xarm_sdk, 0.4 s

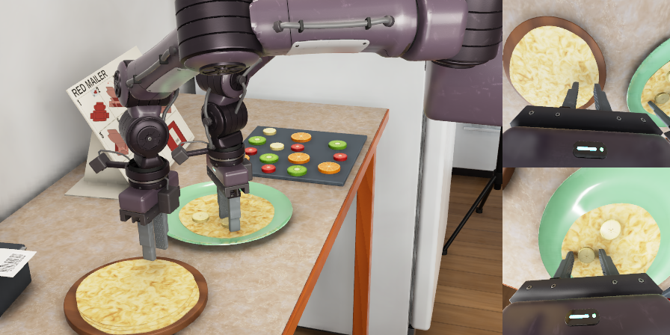R 490 49 21, 0 0 -100, 69 -73 0, 47. L 532 251 61, 0 0 -100, -3 -100 0, 29. Base. Camera -18 1105 644, 36 -84 -41, -92 -38 -3
right.set_servo_cartesian([489.7, 48.9, 21.3, 179.8, -0.1, 43.5])
right.set_gripper_position(366)
left.set_servo_cartesian([531.8, 251.0, 61.3, 179.9, -0.1, -1.6])
left.set_gripper_position(221)
base.move(0.0, 0.0, 0.0)

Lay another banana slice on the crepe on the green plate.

right.set_servo_cartesian([489.2, 47.0, 20.5, 179.8, -0.1, 43.4])
left.set_servo_cartesian([531.6, 250.8, 61.4, 179.9, -0.1, -1.7])
base.move(-0.1, -0.1, 0.0)
